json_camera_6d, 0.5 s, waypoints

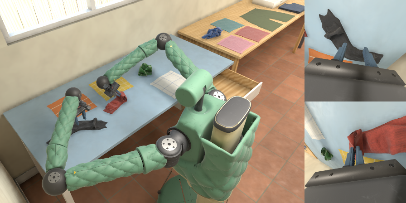R -247 -54 1819, 40 35 85, -57 82 -8, 6. L -447 118 1539, 1 75 66, -57 55 -61, 50. Base. Camera 2031, -1 -75 -66
{"right": {"position": [-0.247, -0.054, 1.819], "rotation": [0.720, 0.451, -0.527, -0.569, 0.819, -0.076], "gripper": 0.006}, "left": {"position": [-0.447, 0.118, 1.539], "rotation": [0.821, 0.369, -0.436, -0.571, 0.547, -0.612], "gripper": 0.050}, "base": [0.000, 0.000, 0.000]}

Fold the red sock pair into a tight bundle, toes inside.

{"right": {"position": [-0.258, -0.022, 1.827], "rotation": [0.779, 0.409, -0.476, -0.441, 0.896, 0.050], "gripper": 0.000}, "left": {"position": [-0.447, 0.118, 1.539], "rotation": [0.821, 0.369, -0.436, -0.571, 0.547, -0.612], "gripper": 0.050}, "base": [0.000, 0.000, 0.000]}
